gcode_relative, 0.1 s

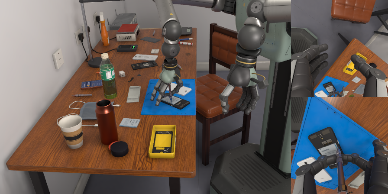R 483 -137 60, 0 -9 -100, 100 6 0, 5, tips 0 -13 129, 23 81 144, 0 10 131, -23 81 144. L 472 292 216, 18 0 -98, 98 -2 18, 52, tips 0 36 145, 23 -34 146, 0 -34 146, -23 -34 146. Base. Camera 1056 971 770, -33 -80 -49, -90 42 -8

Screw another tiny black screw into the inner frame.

T1 G91 G1 X0.1 Y0.5 Z1.2 A-0.1 B0.0 C10.6 S0.0
T2 G91 G1 X0.0 Y0.0 Z0.0 A0.0 B0.0 C0.0 S52.3
